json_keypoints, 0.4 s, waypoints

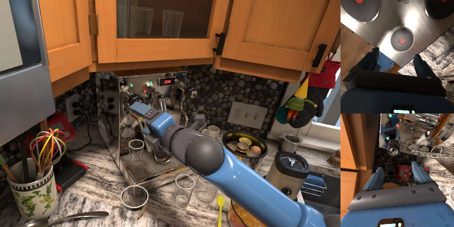R 697 -352 1233, 81 -57 -14, -34 -27 -90, 77. L 681 216 1152, 7 -1 -100, 55 -84 5, 94. Camera 520 135 1544, 18 -86 -48, -96 -26 10
{"right": {"points": [599.9, -283.3, 1250.2, 713.7, -338.9, 1277.0, 680.2, -364.7, 1189.7]}, "left": {"points": [673.1, 217.7, 1271.3, 712.2, 168.4, 1154.2, 650.0, 263.8, 1148.9]}}

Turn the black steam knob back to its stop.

{"right": {"points": [609.6, -289.1, 1247.6, 707.3, -360.9, 1291.3, 687.4, -381.0, 1201.7]}, "left": {"points": [673.3, 217.7, 1271.2, 712.3, 168.4, 1154.2, 650.1, 263.8, 1148.8]}}
